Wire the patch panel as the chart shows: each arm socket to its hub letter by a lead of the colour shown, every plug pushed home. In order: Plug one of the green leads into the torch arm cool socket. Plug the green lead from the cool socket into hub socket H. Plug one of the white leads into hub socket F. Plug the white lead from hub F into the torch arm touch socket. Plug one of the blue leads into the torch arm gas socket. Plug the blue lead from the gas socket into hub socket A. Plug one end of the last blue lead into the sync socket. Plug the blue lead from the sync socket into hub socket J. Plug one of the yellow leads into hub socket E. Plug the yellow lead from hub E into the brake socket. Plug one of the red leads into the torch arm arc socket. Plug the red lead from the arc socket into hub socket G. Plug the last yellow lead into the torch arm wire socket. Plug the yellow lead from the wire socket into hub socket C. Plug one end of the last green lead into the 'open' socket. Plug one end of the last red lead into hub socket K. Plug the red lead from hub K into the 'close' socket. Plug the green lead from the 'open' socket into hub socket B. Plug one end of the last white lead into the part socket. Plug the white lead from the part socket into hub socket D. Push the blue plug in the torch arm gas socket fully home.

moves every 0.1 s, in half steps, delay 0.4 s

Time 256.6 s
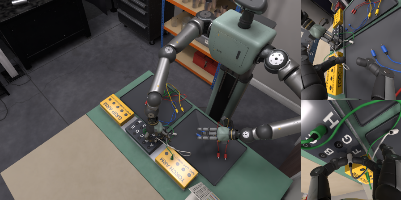C554 R501801399511596476597495523007t500485629i523578645m500510631r477578645e517713485 L568785402419549532559571539023t500521629i523398629m500480631r477398629e697721389

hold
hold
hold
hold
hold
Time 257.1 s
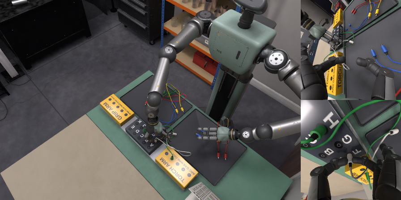C554 R501801399511596476597495523007t500485629i523578645m500510631r477578645e517713485 L568785402419549532559571539023t500521629i523398629m500480631r477398629e697721389

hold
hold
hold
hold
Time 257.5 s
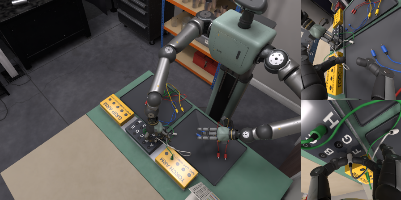C554 R501801399511596476597495523007t500485629i523578645m500510631r477578645e517713485 L568785402419549532559571539023t500521629i523398629m500480631r477398629e697721389

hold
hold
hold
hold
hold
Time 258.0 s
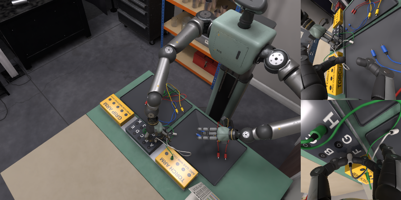C554 R501801399511596476597495523007t500485629i523578645m500510631r477578645e517713485 L568785402419549532559571539023t500521629i523398629m500480631r477398629e697721389

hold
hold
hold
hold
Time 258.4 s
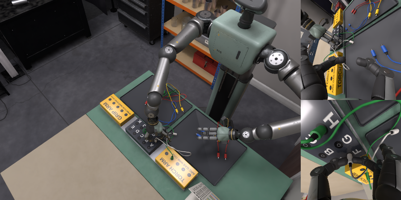C554 R501801399511596476597495523007t500485629i523578645m500510631r477578645e517713485 L568785402419549532559571539023t500521629i523398629m500480631r477398629e697721389

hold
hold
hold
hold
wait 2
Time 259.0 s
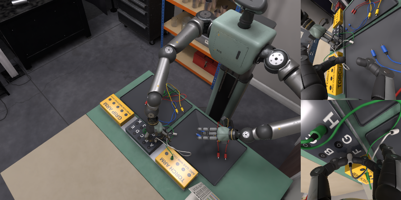C554 R501801399511596476597495523007t500485629i523578645m500510631r477578645e517713485 L568785402419549532559571539023t500521629i523398629m500480631r477398629e697721389

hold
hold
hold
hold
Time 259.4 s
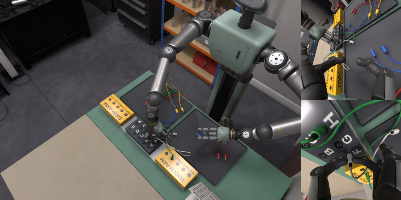C554 R501801399511596476597495523007t500485629i523578645m500510631r477578645e517713485 L568785402419549532559571539023t500521629i523398629m500480631r477398629e697721389

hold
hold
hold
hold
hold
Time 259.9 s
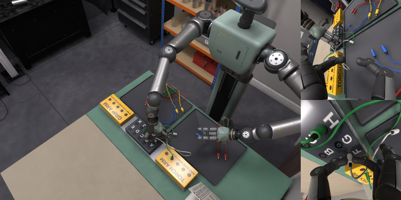C554 R501801399511596476597495523007t500485629i523578645m500510631r477578645e517713485 L568785402419549532559571539023t500521629i523398629m500480631r477398629e697721389

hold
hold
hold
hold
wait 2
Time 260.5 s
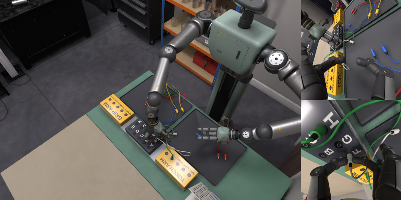C554 R501801399511596476597495523007t500485629i523578645m500510631r477578645e517713485 L568785402419549532559571539023t500521629i523398629m500480631r477398629e697721389

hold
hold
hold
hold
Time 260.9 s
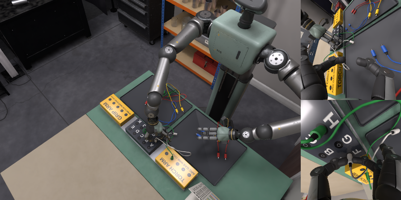C554 R501801399511596476597495523007t500485629i523578645m500510631r477578645e517713485 L568785402419549532559571539023t500521629i523398629m500480631r477398629e697721389

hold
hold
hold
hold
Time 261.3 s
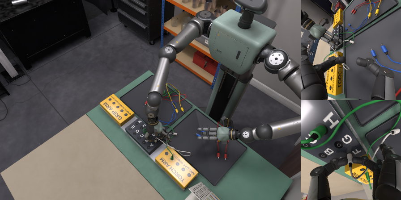C554 R501801399511596476597495523007t500485629i523578645m500510631r477578645e517713485 L568785402419549532559571539023t500521629i523398629m500480631r477398629e697721389

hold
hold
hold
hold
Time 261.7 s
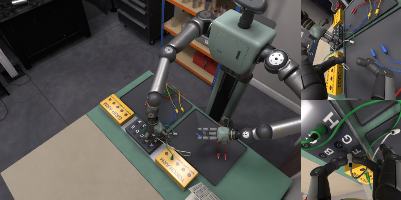C554 R501801399511596476597495523007t500485629i523578645m500510631r477578645e517713485 L568785402419549532559571539023t500521629i523398629m500480631r477398629e697721389

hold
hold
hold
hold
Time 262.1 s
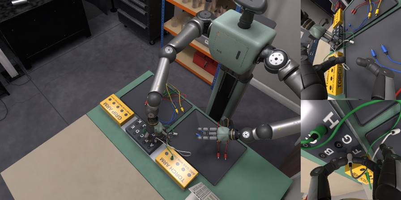C554 R501801399511596476597495523007t500485629i523578645m500510631r477578645e517713485 L568785402419549532559571539023t500521629i523398629m500480631r477398629e697721389

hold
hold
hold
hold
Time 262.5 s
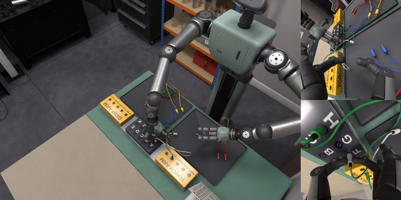C554 R501801399511596476597495523007t500485629i523578645m500510631r477578645e517713485 L568785402419549532559571539023t500521629i523398629m500480631r477398629e697721389

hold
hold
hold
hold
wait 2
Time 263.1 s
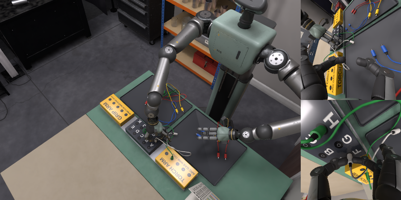C554 R501801399511596476597495523007t500485629i523578645m500510631r477578645e517713485 L568785402419549532559571539023t500521629i523398629m500480631r477398629e697721389

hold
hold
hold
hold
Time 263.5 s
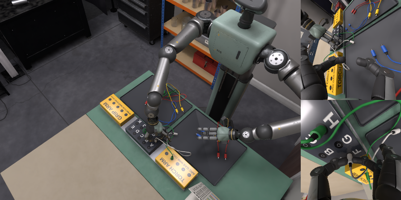C554 R501801399511596476597495523007t500485629i523578645m500510631r477578645e517713485 L568785402419549532559571539023t500521629i523398629m500480631r477398629e697721389

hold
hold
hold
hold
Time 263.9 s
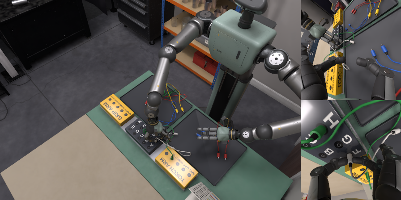C554 R501801399511596476597495523007t500485629i523578645m500510631r477578645e517713485 L568785402419549532559571539023t500521629i523398629m500480631r477398629e697721389

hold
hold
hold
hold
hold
